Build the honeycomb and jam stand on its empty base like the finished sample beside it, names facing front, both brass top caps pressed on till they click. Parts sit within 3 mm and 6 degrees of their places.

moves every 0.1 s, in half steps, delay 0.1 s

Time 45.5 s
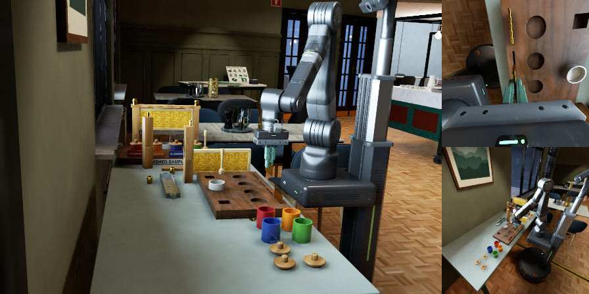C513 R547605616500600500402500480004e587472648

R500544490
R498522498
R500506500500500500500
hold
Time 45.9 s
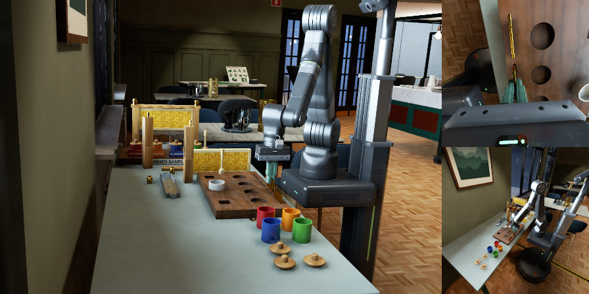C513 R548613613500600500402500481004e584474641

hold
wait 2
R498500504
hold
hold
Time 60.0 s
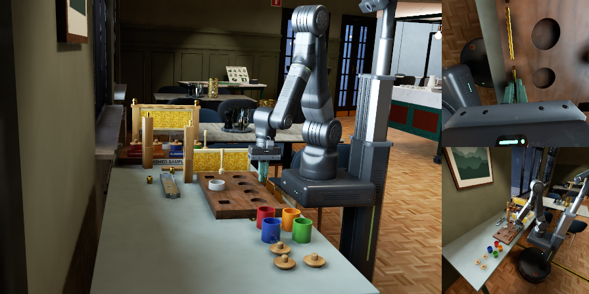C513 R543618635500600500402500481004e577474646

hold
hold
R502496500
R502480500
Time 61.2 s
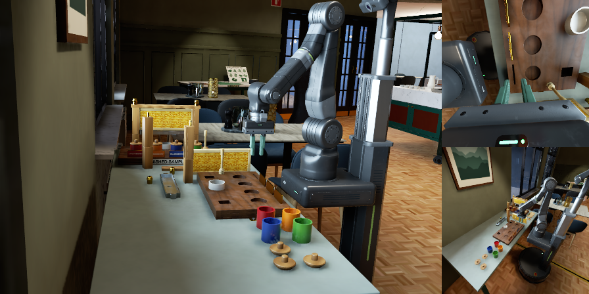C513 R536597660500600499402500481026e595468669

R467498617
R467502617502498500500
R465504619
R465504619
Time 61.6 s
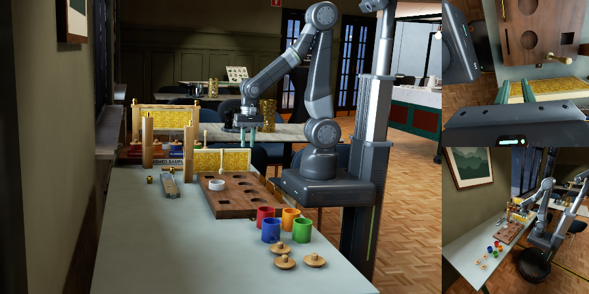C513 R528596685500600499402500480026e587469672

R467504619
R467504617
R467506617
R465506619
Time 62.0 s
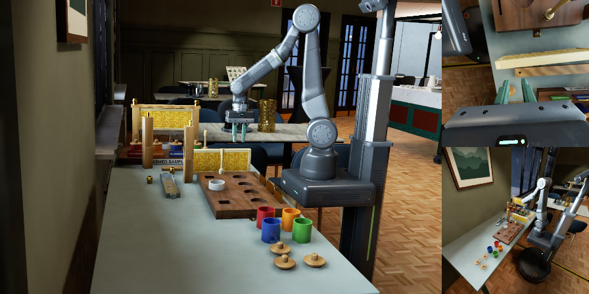C513 R521597711500600499402500480026e574472680

R465506619
R467510617
R469516615
R471530605
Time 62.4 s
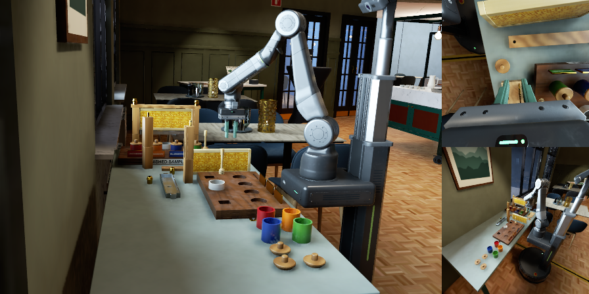C513 R514598733500600499402500480026e565476690

R474544591
R484548557
R493544524
R500526504
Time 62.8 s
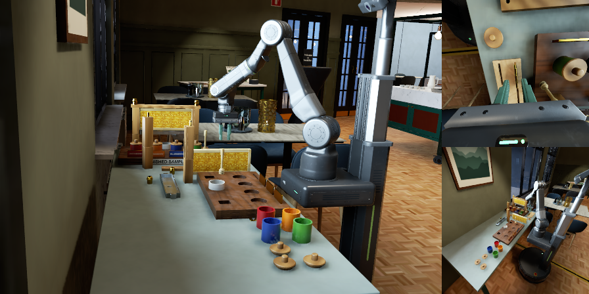C513 R508607753501600499402500480026e553485704

R502510500
hold
hold
hold
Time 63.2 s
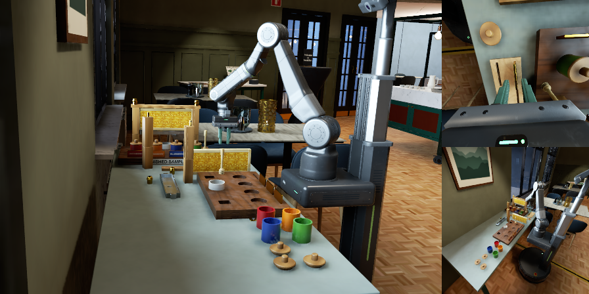C513 R508610753500600500402500480026e552486704

hold
R502498496
hold
hold
R502498498
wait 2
R502522498
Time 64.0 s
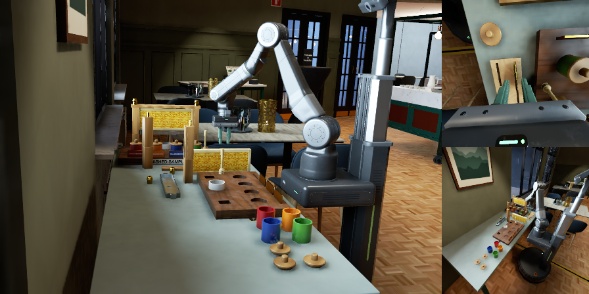C513 R508610753500600500402500480026e552486704

R502546498500498500500
R502552500
R502544500500500500474
R502526498
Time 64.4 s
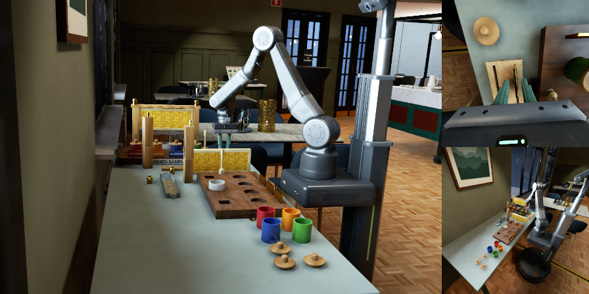C513 R508620753501600500402501479026e547490708

hold
hold
hold
hold
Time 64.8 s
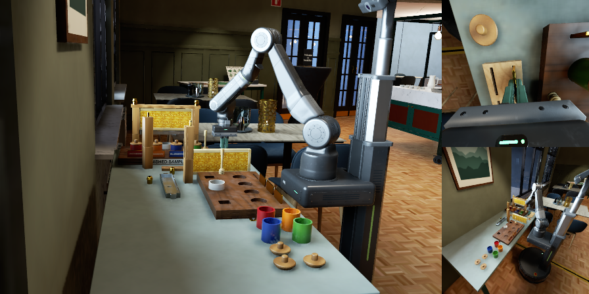C513 R508621753501600500402500479004e546491708

R502494498
R502472498
R502446498
R502414492
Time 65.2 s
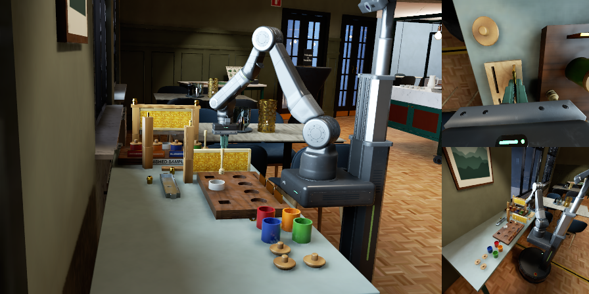C513 R508617753500600500402500479004e548490707

R507394478
R518398449
R528420417500500500500
R532450395
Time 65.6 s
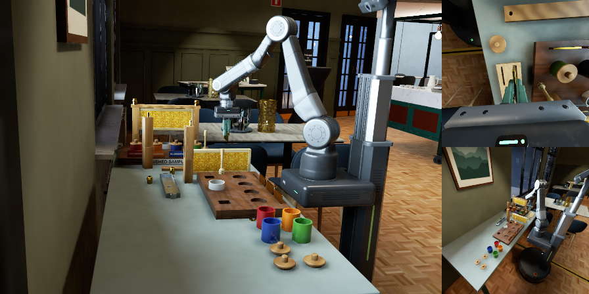C513 R511594742500600500402500479004e564477693

R537476383
R537494379
R537502379
R539502380
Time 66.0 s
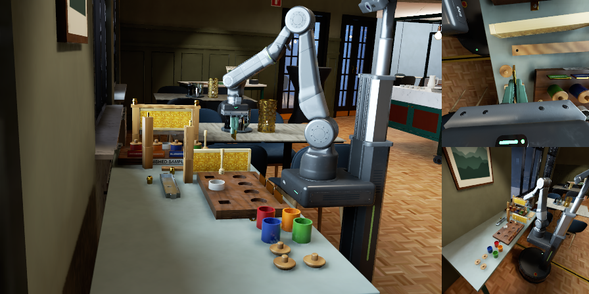C513 R520592717500600501402500479004e578471680

R539502378
R537502377498502500500
R537504377
R537504377
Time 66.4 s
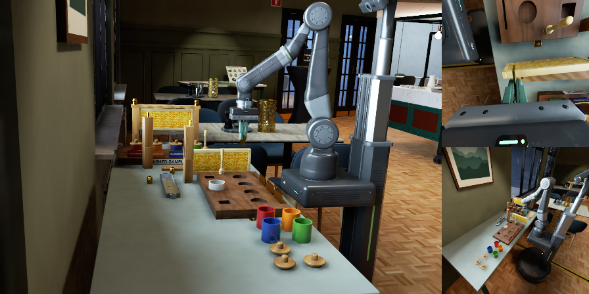C513 R528592690500600501402500480004e592468672

R537506379
R537516381
R535534389
R526562417
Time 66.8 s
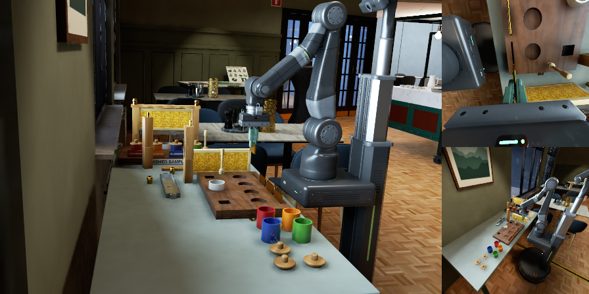C513 R537596664500600501402500480004e597468670

R514584449
R505578474
R500556492
R500528500
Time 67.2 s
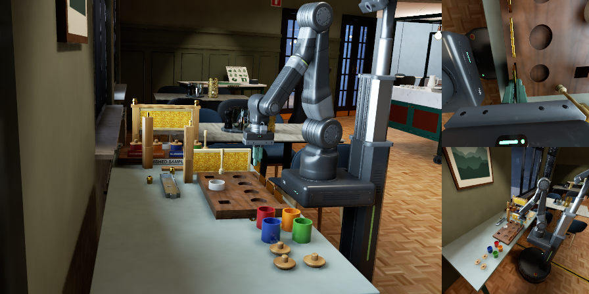C513 R539612657501600500402500480004e581471661

hold
hold
hold
hold
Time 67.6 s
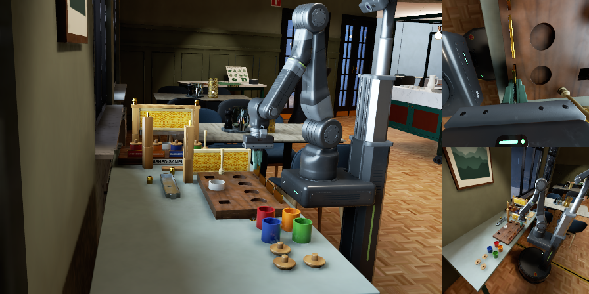C513 R539613657500600500402500480004e579471660

R500502502
hold
hold
hold
R500500500506500502500
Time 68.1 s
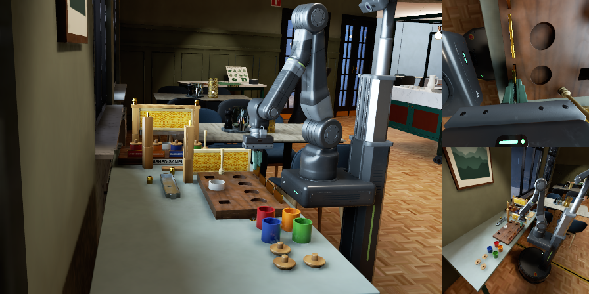C513 R539613658500600500402500480004e579471660

R498502500512500503500
R500506500512500503500
R500508500508500502500
R500508498504500502500
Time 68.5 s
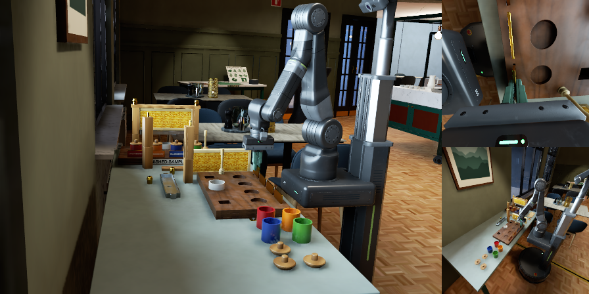C513 R539614658499600507402500480004e577472657

R500506496
R502506496496500500500
R500506500488500497500
R500506502484500497500
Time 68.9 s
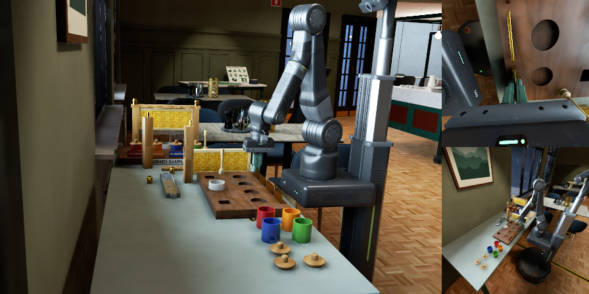C513 R539616657498600506402500480004e575472656

R500508502
R500508502498500498500
R500508502
R500508502
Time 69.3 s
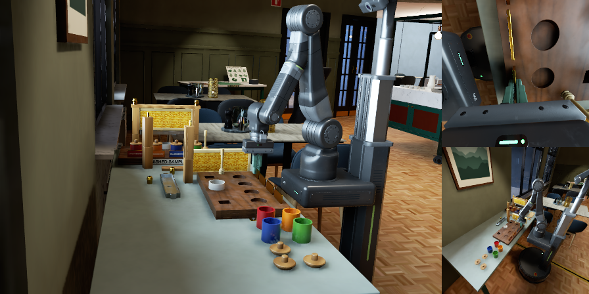C513 R539618657500600500402500480004e572473656

hold
hold
R500500500
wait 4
R500500500500500500517
hold
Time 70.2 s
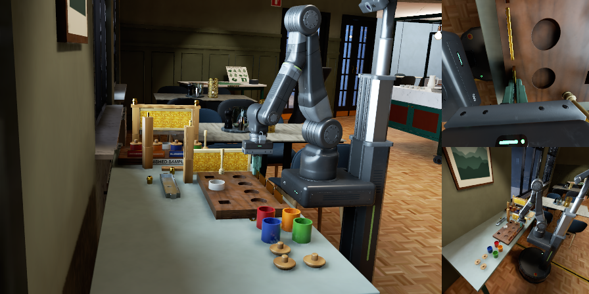C513 R539618658501600500402501480004e572473656

hold
hold
hold
hold
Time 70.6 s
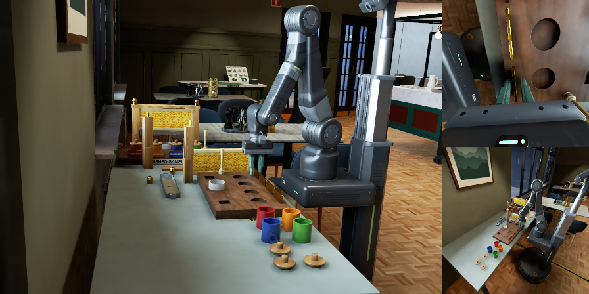C513 R538618658501600500402501480021e572473656

R502490500
R502470500
R500450490500504502500
R499436470500510502500
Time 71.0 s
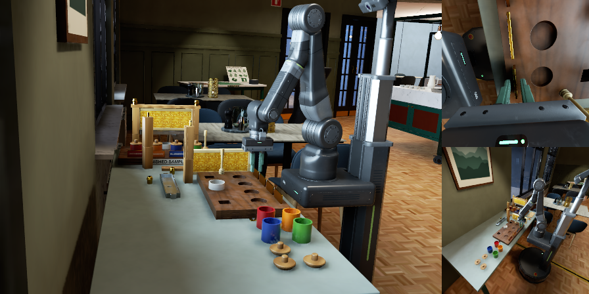C513 R538612657500600500402500481021e580471660

R500438442500516500540
R500452412500522500540
R497468392500526500540
R497482384500530498540
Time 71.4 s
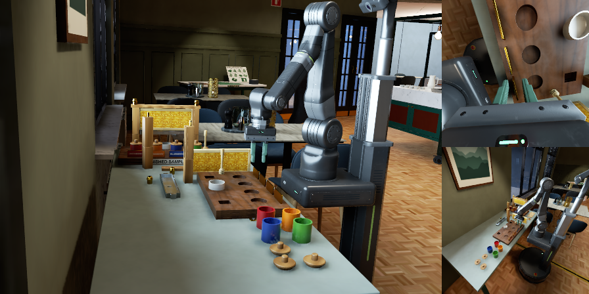C513 R539601639499600501400499497050e590469661

R497490382498532498522
R497494382498534500500
R499496384498536500500
R497496382498538500500
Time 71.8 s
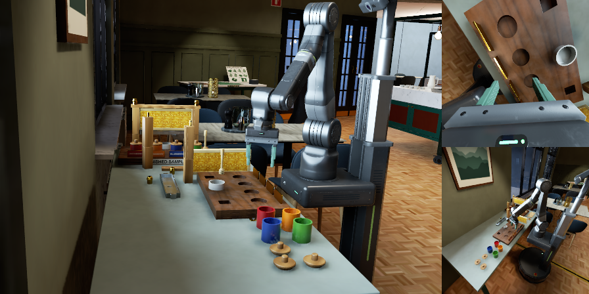C513 R538599616500600501402499519072e588470654

R497496382498538500500
R497496382498538500500
R497496384498538500500
R499494386498536500500
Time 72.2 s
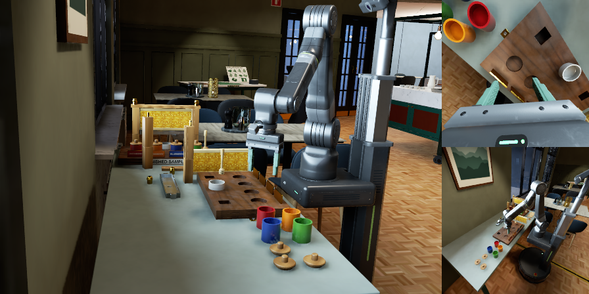C513 R538598586500600500414499550072e583476636

R499496386500532500500
R497502386500530500500
R497514390498526500500
R498528402498522500500
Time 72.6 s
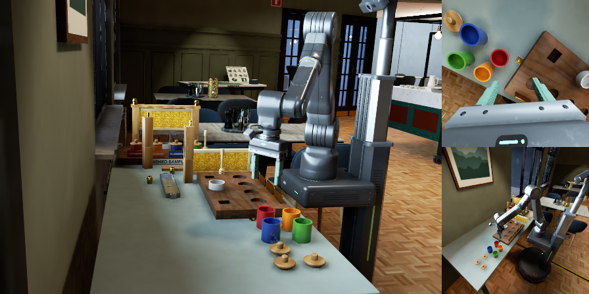C513 R538599561500600501427499569072e581483620

R499540428498518500500
R500542464498510500500
R500532490498504500500
R500514502
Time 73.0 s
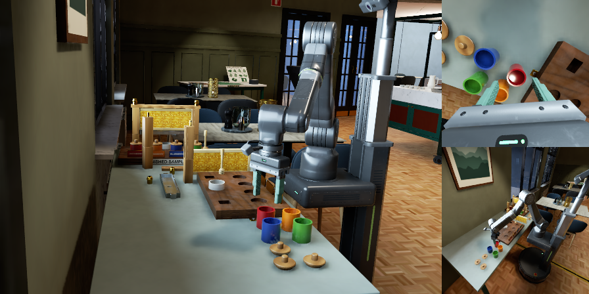C513 R538607550500600501434499575072e578490610

hold
hold
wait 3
R502498504
hold
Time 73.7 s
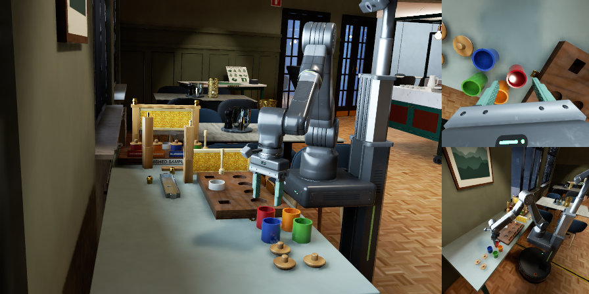C513 R538608551500600500434500575072e578490610

hold
hold
R502516504
R502534506
R502548506
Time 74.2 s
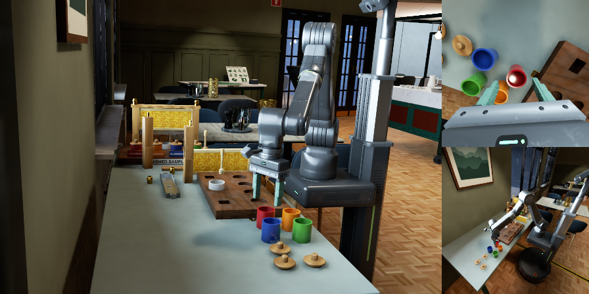C513 R538610551500600500434500575072e578492608

R500552506
R500548504
R500534502498500500469
R502516502
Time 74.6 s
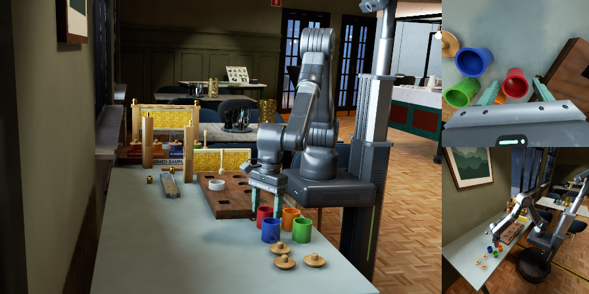C513 R538621552500600500434500575072e575496604

hold
R502498502
hold
hold
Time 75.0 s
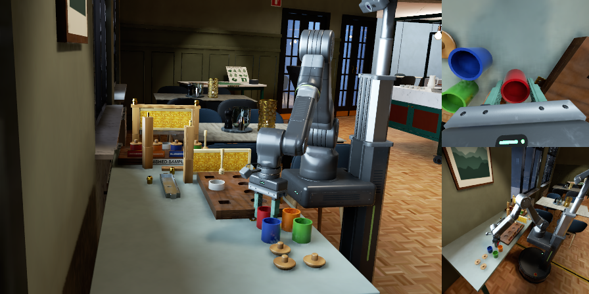C513 R538623552500600500434500575051e575496603

R500494502
R500474504
R499450514
R500436546
R498438582
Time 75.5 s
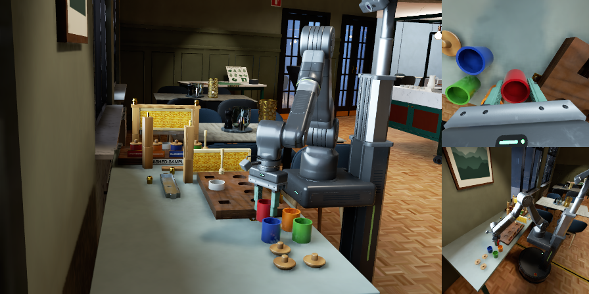C513 R538614556500600500434500575051e577490610

R495454608
R495474622
R497494614502500500500
R498510596
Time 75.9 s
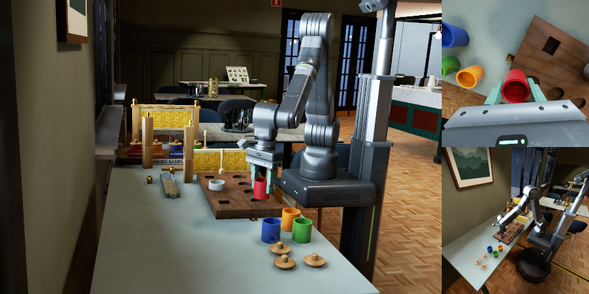C513 R536608581500600499434501575051e579480627

R499524560
R499528526
R500520506
hold
